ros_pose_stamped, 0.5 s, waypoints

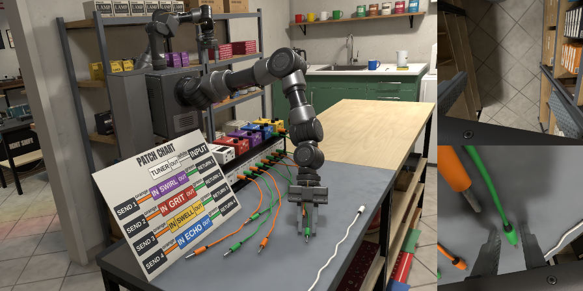R 14 -830 16, -43 -31 -85, 59 -81 0, 27. L 528 285 405, 0 0 -100, 0 100 0, 110. Base. Camera -679 -1401 576, 55 77 -31, 79 -60 -9
right_pose: {position: {x: 0.0142, y: -0.8300, z: 0.0160}, orientation: {x: 0.914, y: 0.299, z: -0.261, w: 0.084}}
right_gripper: {position: 0.0273}
left_pose: {position: {x: 0.5280, y: 0.2850, z: 0.4046}, orientation: {x: 0.000, y: -1.000, z: 0.000, w: 0.000}}
left_gripper: {position: 0.1100}
base: {forward: 0.0000, left: 0.0000, turn_left: 0.000}

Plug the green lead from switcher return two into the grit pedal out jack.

right_pose: {position: {x: 0.0159, y: -0.8287, z: 0.0247}, orientation: {x: 0.914, y: 0.299, z: -0.261, w: 0.085}}
right_gripper: {position: 0.0000}
left_pose: {position: {x: 0.5277, y: 0.2850, z: 0.4044}, orientation: {x: 0.000, y: -1.000, z: 0.000, w: 0.000}}
base: {forward: -0.0001, left: 0.0000, turn_left: 0.000}
